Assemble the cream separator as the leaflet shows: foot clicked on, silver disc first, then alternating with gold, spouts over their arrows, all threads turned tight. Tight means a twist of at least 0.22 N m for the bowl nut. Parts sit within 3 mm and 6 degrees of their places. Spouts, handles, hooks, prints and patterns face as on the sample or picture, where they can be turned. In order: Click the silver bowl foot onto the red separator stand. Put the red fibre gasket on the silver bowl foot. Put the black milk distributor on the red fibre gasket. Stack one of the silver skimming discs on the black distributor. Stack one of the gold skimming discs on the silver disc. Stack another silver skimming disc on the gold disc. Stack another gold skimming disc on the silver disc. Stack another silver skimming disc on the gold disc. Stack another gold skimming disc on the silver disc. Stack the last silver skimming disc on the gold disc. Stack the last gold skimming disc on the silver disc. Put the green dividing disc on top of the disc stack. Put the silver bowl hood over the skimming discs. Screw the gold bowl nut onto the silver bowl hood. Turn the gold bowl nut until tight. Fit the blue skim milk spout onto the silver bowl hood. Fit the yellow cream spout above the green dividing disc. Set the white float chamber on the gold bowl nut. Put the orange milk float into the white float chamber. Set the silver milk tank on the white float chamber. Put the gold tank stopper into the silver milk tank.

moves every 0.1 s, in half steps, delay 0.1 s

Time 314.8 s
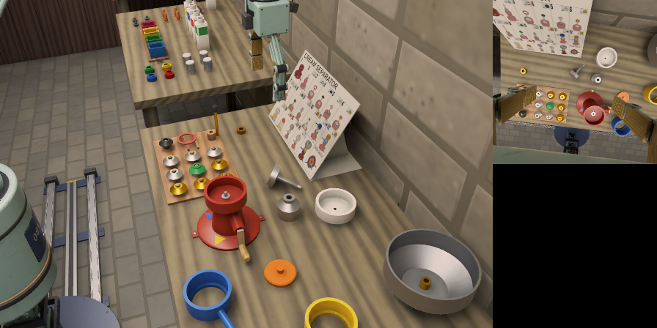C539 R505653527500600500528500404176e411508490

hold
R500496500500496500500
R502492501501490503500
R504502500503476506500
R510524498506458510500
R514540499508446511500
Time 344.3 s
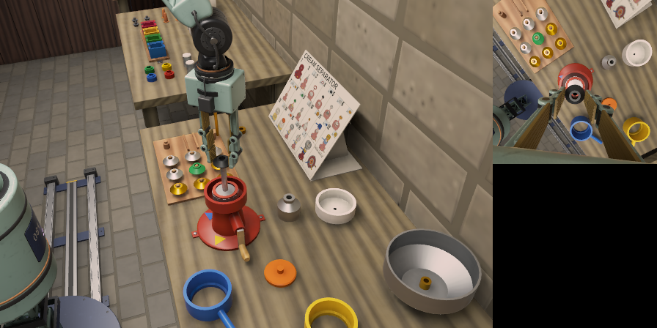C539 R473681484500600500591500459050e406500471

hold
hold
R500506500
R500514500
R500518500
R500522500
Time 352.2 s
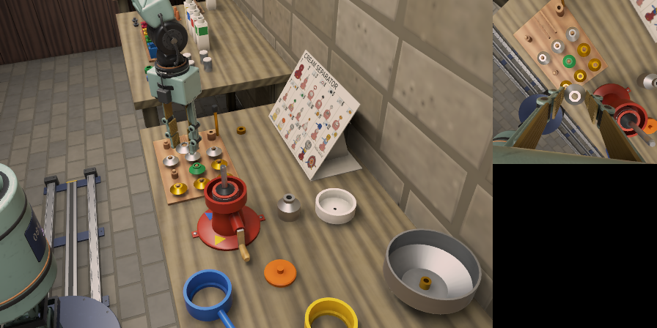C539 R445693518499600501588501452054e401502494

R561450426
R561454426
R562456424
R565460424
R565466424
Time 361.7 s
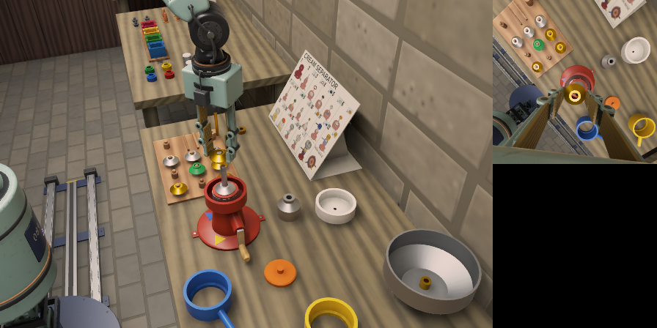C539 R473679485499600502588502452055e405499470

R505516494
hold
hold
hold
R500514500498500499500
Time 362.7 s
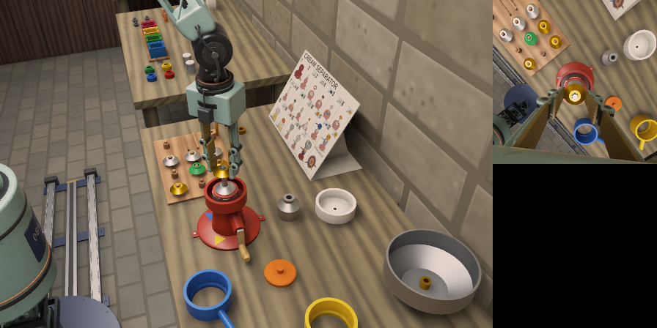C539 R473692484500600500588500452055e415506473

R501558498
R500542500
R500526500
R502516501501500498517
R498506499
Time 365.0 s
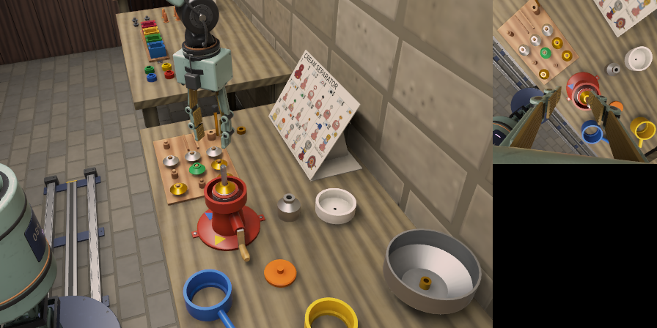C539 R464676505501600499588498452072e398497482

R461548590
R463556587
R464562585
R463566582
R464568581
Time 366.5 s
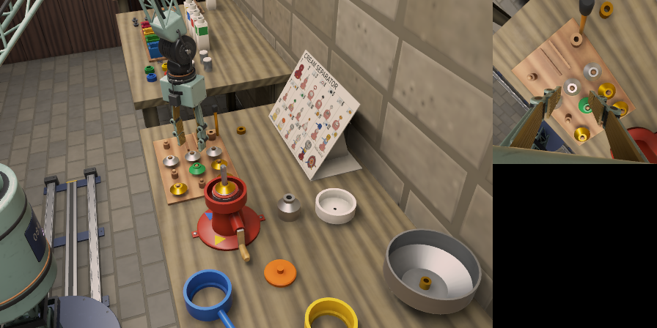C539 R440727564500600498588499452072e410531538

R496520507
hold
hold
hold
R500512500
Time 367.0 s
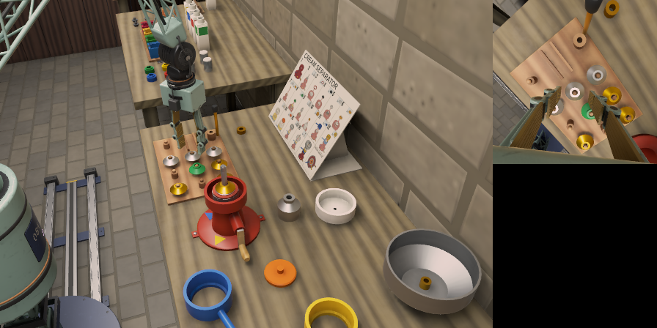C539 R439729565500600500588500452072e411533539

R500524500
R500532500
R500530500
R500522500
R500514500
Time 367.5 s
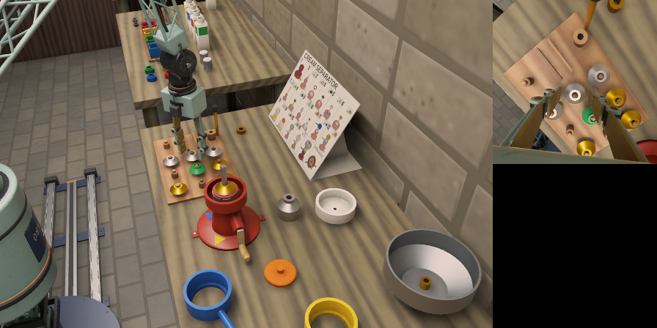C539 R439736565500600500588500452072e414539542

hold
hold
hold
R500500500500500500481
hold
R500502500
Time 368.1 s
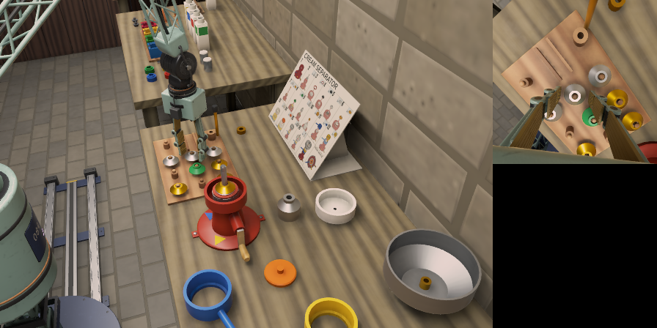C539 R439737565500600500588500452072e414539542

hold
hold
hold
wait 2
R500486500
R501470498
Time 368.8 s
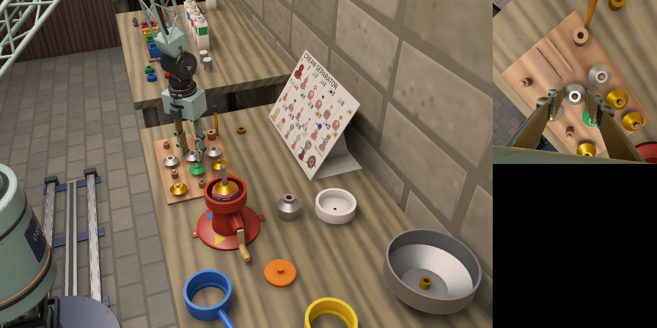C539 R439737565500600500588500452054e414539542

R500444496
R505424491
R509408478
R517406464
R523414447
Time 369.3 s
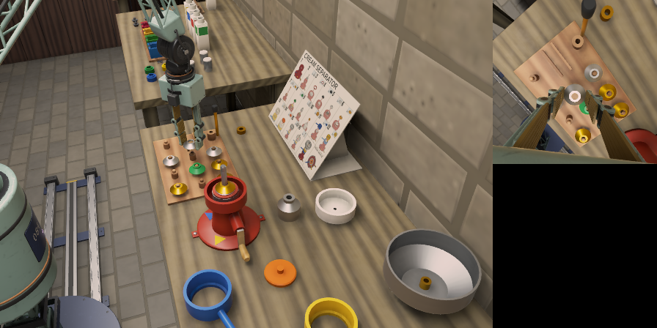C539 R441719562501600501588499452054e406523530

R527422435
R532430426
R535436421
R538444416
R538450414
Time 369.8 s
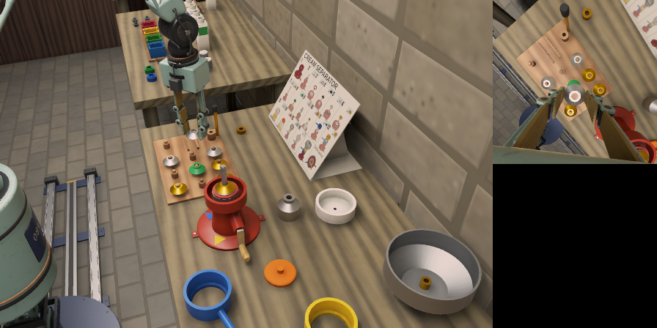C539 R448699543501600501588500452054e403509509

R538454411
R539456410
R539460408
R540464406
R540466406
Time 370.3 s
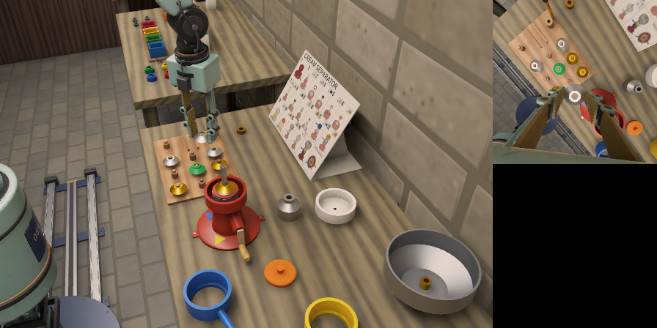C539 R458687520500600502588501452054e402501490

R540468406
R541472404
R542476402
R541486409
R536496419
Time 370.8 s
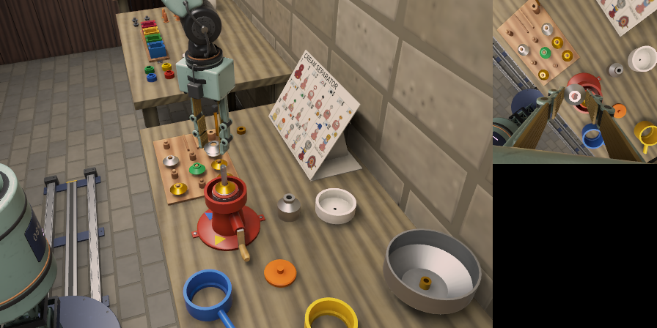C539 R469679494500600502588501452054e403499474

R524512445
R513518471
R506514489
hold
hold
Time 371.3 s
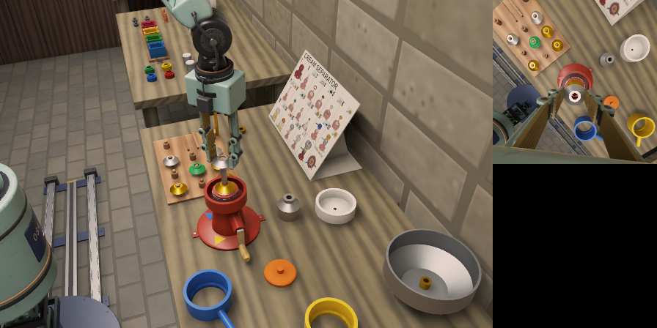C539 R473681484500600501588501452054e406500470

R500502500
R500502500
hold
R500506500
R500518500
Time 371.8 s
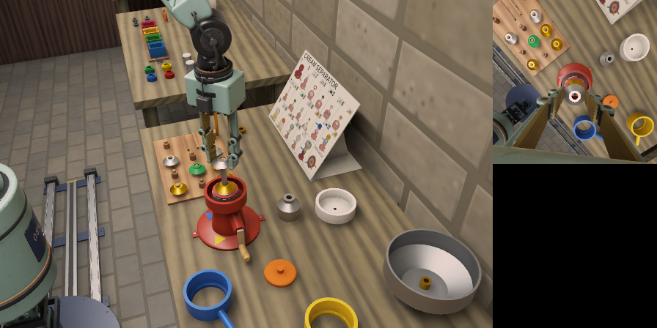C539 R473681484500600500588500452054e407500471

R500532500
R500540500
R498550499
R500562500
R500562500
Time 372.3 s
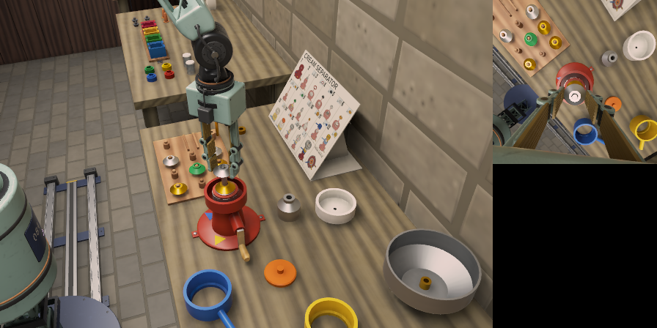C539 R473692484500600500588500452055e416507473

R500548500
R500530500
R500520500
R500510500500500500517
R500504500
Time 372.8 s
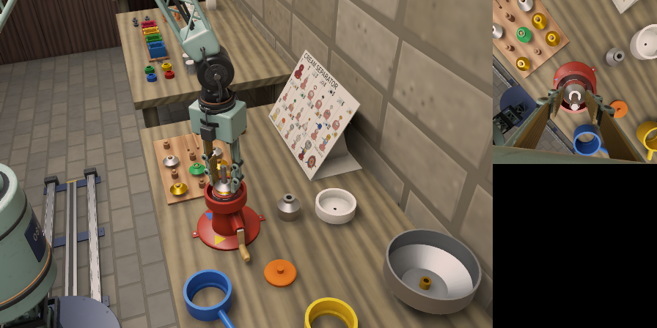C539 R473702484500600500588500452054e422512474

R500502500
hold
hold
hold
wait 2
R500488500
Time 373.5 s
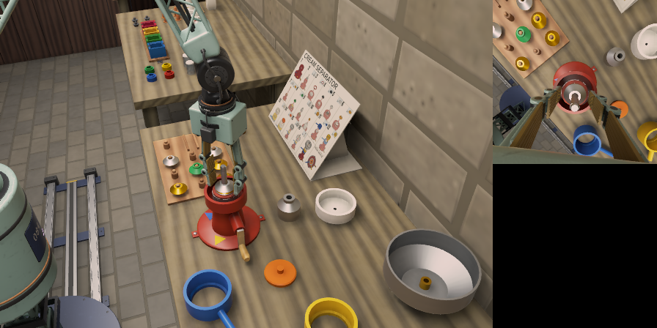C539 R473703484500600500588500452072e422512474

R500470500
R498444504
R499424511
R498414530500496500500
R495424552500494500500
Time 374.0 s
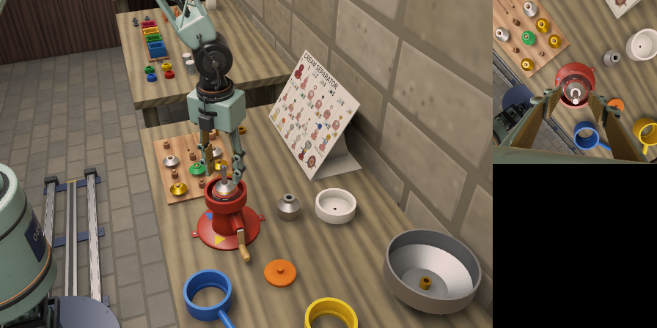C539 R473689486500600500588500452072e410503473

R493462578499492502500
R492504593499492502500
R493538598501490503500
R492554593502490501500
R493566587503492499500
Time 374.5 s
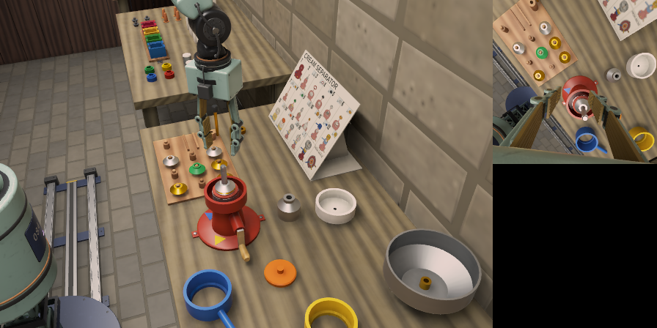C539 R471686508500600499591500459072e409506488

R493572582503492499500
R493578573504492500500
R494584567504492500500
R495592556504494500500
R495598545503496499500
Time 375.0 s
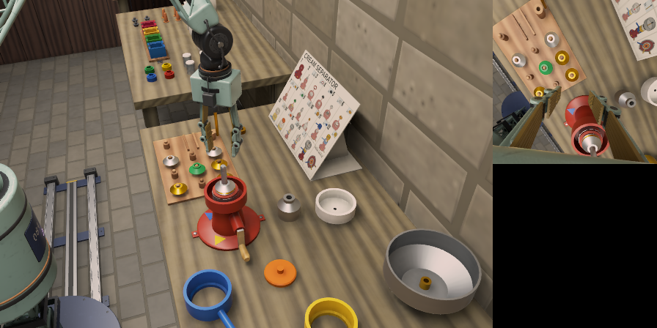C539 R470706527499600499594500466072e420520505

R498596530
R498588521504498497500
R499566511
R499542502
R498518499503500499500
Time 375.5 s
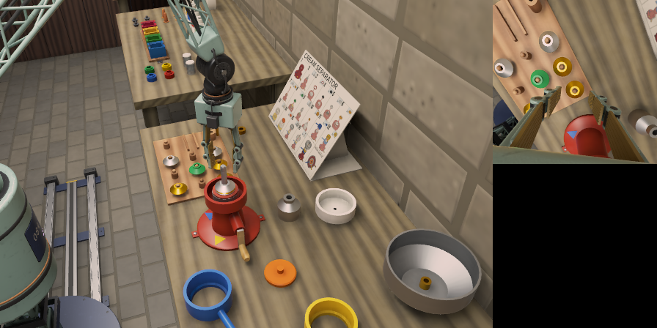C539 R469728534500600499595500468072e430535513

hold
hold
hold
R500514500
R500526500
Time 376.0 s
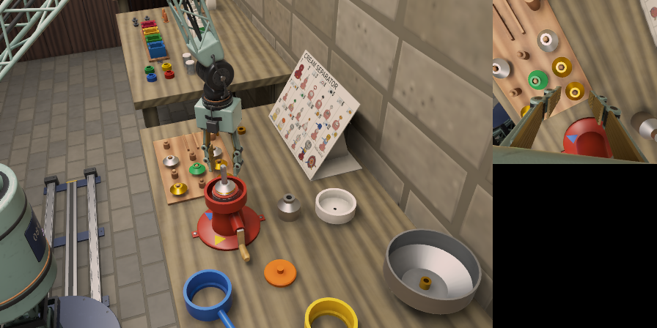C539 R469729534500600500595500468072e431536513

R502532501
R502528501
R500522500
R498514499
R498504499
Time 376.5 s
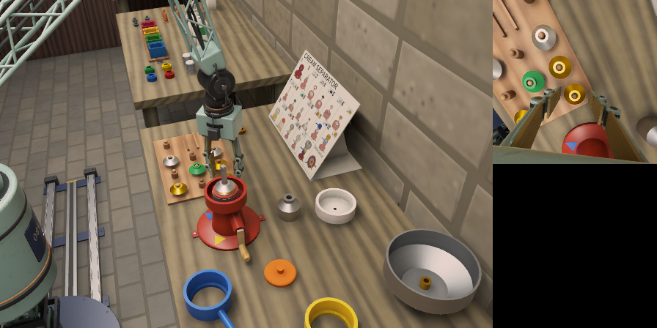C539 R469737534500600500595500468072e435541515

hold
hold
R500500500500500500481
hold
hold
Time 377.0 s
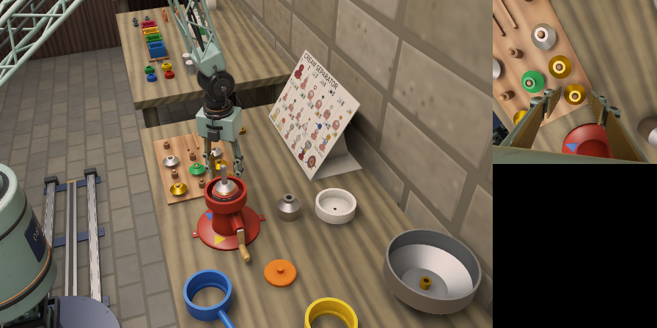C539 R469737534500600500595500468064e435541515

hold
hold
hold
R500486500500500500496
R500468500
R501436498
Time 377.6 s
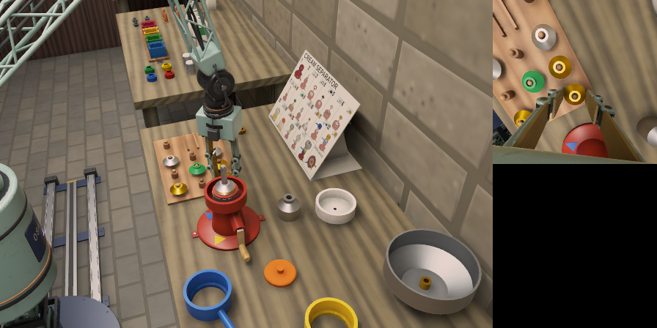C539 R469734534500600500595500468056e433538514

R502414496
R501396489
R502392483
R501392471
R503394461
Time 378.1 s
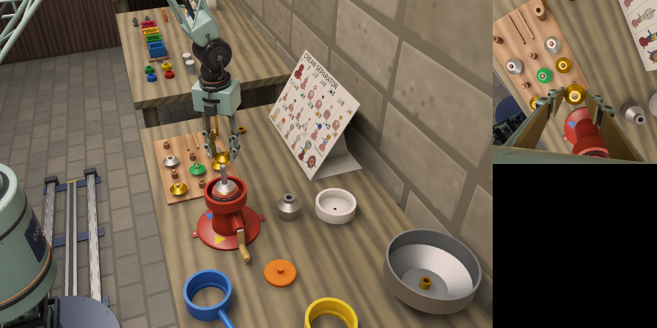C539 R470707530501600501595499468056e419519504

R504404446
R506412433
R507424418
R508436407
R510452399
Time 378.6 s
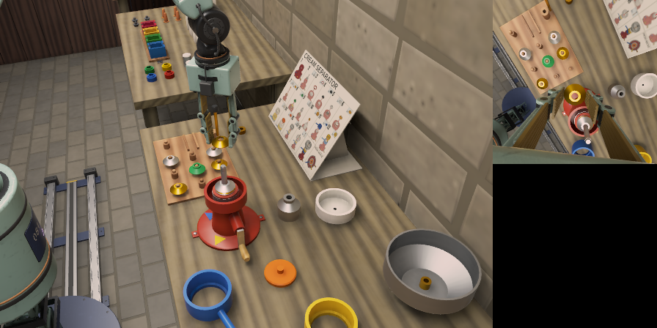C539 R471685511501600502595500468056e407503486

R510466395
R510480395
R508492403
R507506431
R504514462
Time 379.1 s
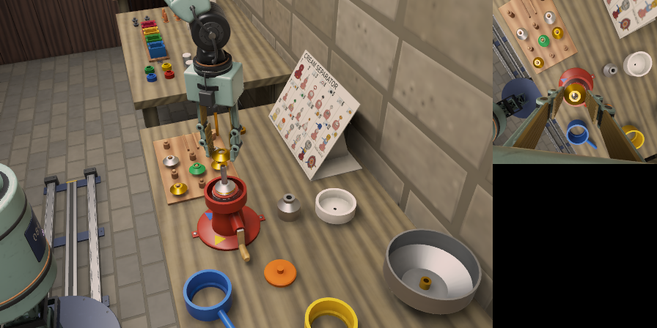C539 R473680486500600502595501468056e405499471

R501514485
hold
hold
hold
R501512498
